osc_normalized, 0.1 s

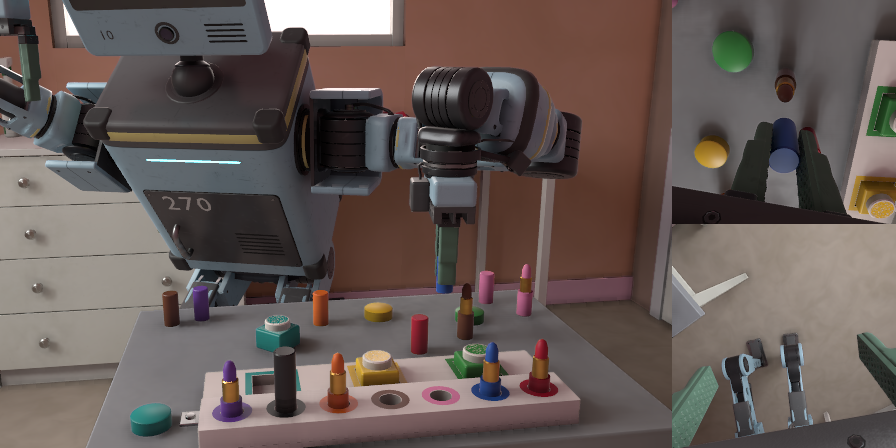R 455 -166 302, 0 0 -100, 0 -100 0, 110. L 458 444 91, -1 -1 -100, 98 19 -1, 19. Base. Camera 1234 485 346, -94 -22 -25, -22 98 -1

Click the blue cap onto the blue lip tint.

[0.000, 0.000, 0.000, 0.000, 0.000, 0.000, -1.00, 0.138, 0.045, 0.035, 0.000, 0.000, 0.000, 0.99, 0.000, 0.000, 0.000]
